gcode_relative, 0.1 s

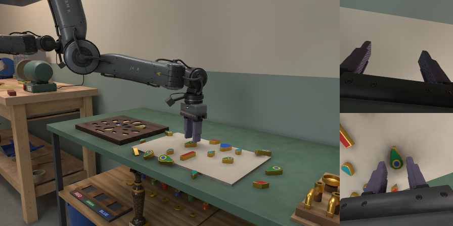R 402 -446 43, -1 0 -100, 30 95 0, 39. L 414 246 340, 98 -3 -17, 4 100 4, 94. Base. Camera -305 -985 323, 72 66 -21, 68 -74 1

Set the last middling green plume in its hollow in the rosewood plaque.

T1 G91 G1 X-0.1 Y0.0 Z-4.0 A-0.2 B-0.1 C0.3 S39.3
